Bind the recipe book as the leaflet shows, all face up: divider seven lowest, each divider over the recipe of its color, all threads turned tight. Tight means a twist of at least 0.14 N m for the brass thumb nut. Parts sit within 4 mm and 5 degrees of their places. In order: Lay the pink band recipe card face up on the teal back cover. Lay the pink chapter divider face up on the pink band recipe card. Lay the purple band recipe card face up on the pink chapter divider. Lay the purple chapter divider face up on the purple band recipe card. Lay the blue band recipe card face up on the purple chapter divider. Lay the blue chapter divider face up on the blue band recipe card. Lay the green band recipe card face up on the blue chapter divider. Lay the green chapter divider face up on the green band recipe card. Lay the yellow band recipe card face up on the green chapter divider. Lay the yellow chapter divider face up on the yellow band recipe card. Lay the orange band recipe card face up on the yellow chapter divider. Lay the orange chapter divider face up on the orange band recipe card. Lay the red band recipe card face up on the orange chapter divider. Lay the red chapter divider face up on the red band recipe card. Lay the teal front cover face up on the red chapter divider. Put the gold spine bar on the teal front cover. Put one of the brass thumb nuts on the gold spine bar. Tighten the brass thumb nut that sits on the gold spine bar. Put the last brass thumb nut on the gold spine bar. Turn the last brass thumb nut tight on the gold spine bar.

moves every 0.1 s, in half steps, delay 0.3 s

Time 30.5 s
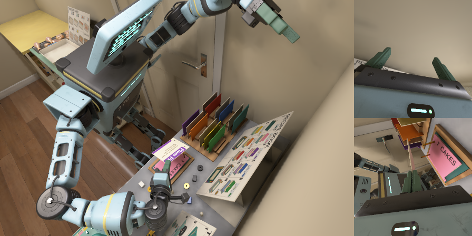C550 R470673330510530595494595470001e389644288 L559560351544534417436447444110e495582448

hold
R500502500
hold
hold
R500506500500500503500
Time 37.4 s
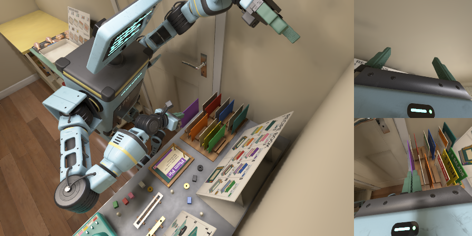C550 R488660385557555561573501431001e408633291 L559560351544534417436447444110e496582448

R477490443523504528500
R478500442521504529500
R478506442521504529500
R478510442523504528500
R481514442523504528500
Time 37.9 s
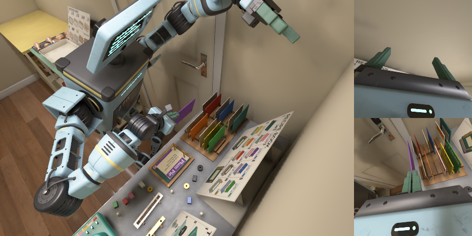C550 R482650373547556568567528431001e397630288 L559560350544534417436447444110e496582448

R481518442521506529500
R482522444521506529500
R483524446521504529500
R483526446521504529500
R485530447521504529500e486508500
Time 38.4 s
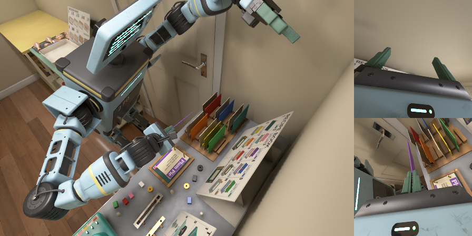C550 R477653357535553577552558437001e386635287 L559560351544534417436447444110e496582448

R486532449521504529500e493506500
R485536452521504529500
R488540455521504529500
R488544459521506529500
R490546465521506529500
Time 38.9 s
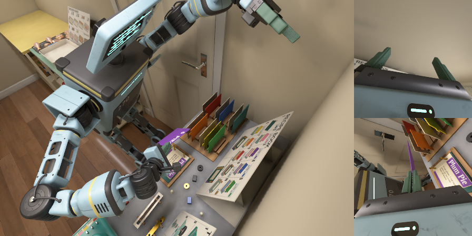C550 R472660342525544586530581449001e382638287 L559560351544534417436447444110e496582448

R492546471521504529500
R494546477521504529500
R495544486521504529500
R497540492520504528500
R499532496514504520500
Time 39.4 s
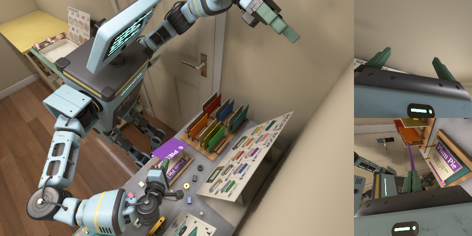C550 R469672332518532593503594467001e383643287 L559560351544534417436447444110e496582448

R500524500507502510500
R500514500
hold
R500500500
hold
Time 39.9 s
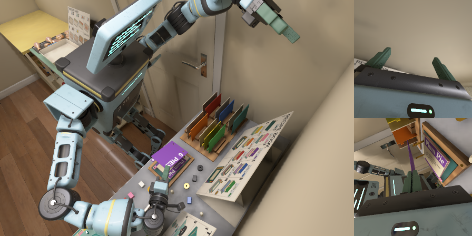C550 R469682329516522596483597481001e387649289 L559560351544534417436447444110e496582448

hold
R500506500498500501500
R503512500498500504500
R503518500496500505500
R501518502496500505500
R501512502
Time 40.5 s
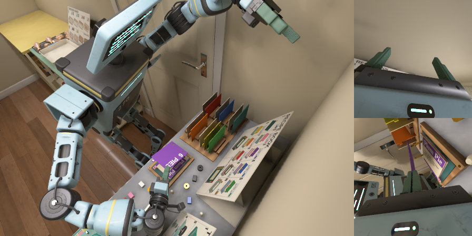C550 R469683329516523596482596480001e387649289 L559560351544534417436447444110e496582448

hold
hold
hold
R498500501500500500540
R498500501500500500540
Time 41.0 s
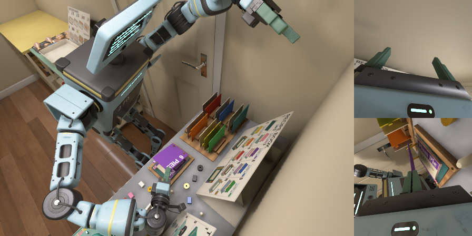C550 R469686329515525596479595478001e388650289 L559560351544534417436447444110e496582448

R500500500500500500540
R500500500500500500540
R500500500500500500540
R500500500500500500532
hold
hold
